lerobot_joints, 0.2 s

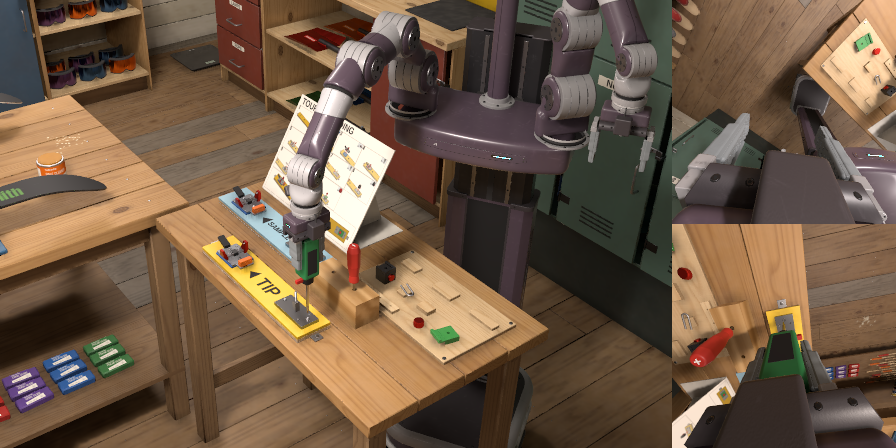R joints 8 40 43 51 0 46 -68, 539 -259 194, 0 0 -100, 86 -51 0, 46. L joints 38 -4 -4 136 0 52 -37, 248 333 429, 0 0 -100, 0 -100 0, 94. Torso joints 899. Base. Camera 2002 431 1346, -77 -33 -55, -39 92 0
{"right_j1.pos": 8.3, "right_j2.pos": 39.6, "right_j3.pos": 42.9, "right_j4.pos": 51.1, "right_j5.pos": 0.0, "right_j6.pos": 46.3, "right_j7.pos": -67.7, "right_grip.pos": 49, "left_j1.pos": 37.6, "left_j2.pos": -3.8, "left_j3.pos": -4.3, "left_j4.pos": 136.1, "left_j5.pos": -0.3, "left_j6.pos": 51.9, "left_j7.pos": -37.4, "left_grip.pos": 100, "t1.pos": 898.6, "forward.pos": 0.0, "left.pos": 0.0, "turn_left.pos": 0.0}

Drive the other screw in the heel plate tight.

{"right_j1.pos": 8.3, "right_j2.pos": 39.7, "right_j3.pos": 42.7, "right_j4.pos": 51.0, "right_j5.pos": -0.1, "right_j6.pos": 46.6, "right_j7.pos": -67.7, "right_grip.pos": 39, "left_j1.pos": 37.6, "left_j2.pos": -3.7, "left_j3.pos": -4.2, "left_j4.pos": 136.1, "left_j5.pos": -0.3, "left_j6.pos": 51.9, "left_j7.pos": -37.3, "left_grip.pos": 100, "t1.pos": 898.6, "forward.pos": 0.0, "left.pos": 0.0, "turn_left.pos": 0.0}
